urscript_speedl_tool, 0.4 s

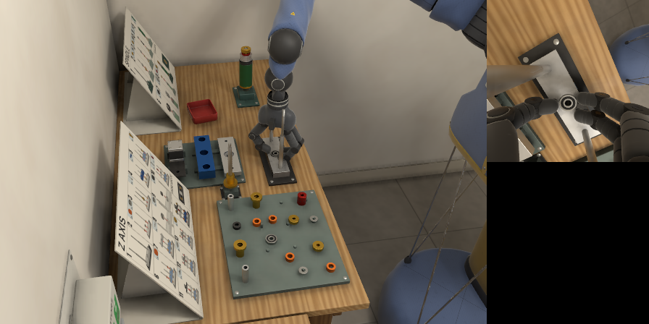R 97 958 1183, 1 100 0, 92 -1 -39, 26, tips 0 -27 158, 15 23 160, -15 21 160. Base. Camera 976, 0 64 77, 100 0 0

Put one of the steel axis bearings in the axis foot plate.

speedl(in_tool([0.000, 0.000, -0.055, 0.00, 0.00, 0.00]), a=5)
rq_move(206)
set_thumb([0.000, 0.002, 0.002])
set_index([0.000, 0.003, 0.000])
set_middle([0.000, 0.004, 0.000])
set_base([0.000, 0.000, 0.000])
